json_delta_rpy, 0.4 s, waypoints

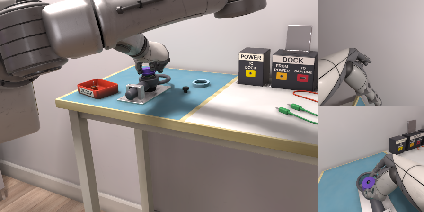R 543 74 877, 20 65 -73, 96 -29 0, 22, tips 14 24 134, 17 75 135, 7 48 68, -11 47 61. L 386 531 1107, 84 -54 4, -54 -83 17, 104, tips 9 10 133, 25 -112 135, 6 -113 135, -11 -113 131. Base. Camera -121 -846 1185, 56 75 -36, 78 -62 -7

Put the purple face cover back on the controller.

{"right": {"position": {"x": 0.9, "y": 2.2, "z": -6.2}, "rotation": {"roll": 0.6, "pitch": -0.1, "yaw": 0.0}, "grip": 0.06, "thumb": {"thumb_x": 0.1, "thumb_y": 8.4, "thumb_z": -1.4}, "index": {"index_x": 0.9, "index_y": -7.5, "index_z": -1.6}, "middle": {"middle_x": 0.0, "middle_y": -0.1, "middle_z": 0.0}, "ring": {"ring_x": 0.1, "ring_y": -0.3, "ring_z": -0.6}}, "left": {"position": {"x": -0.2, "y": -0.4, "z": 0.3}, "rotation": {"roll": -0.1, "pitch": 0.0, "yaw": 0.0}}, "base": {"forward": 0.0, "left": -0.1, "turn_left": 0.0}}
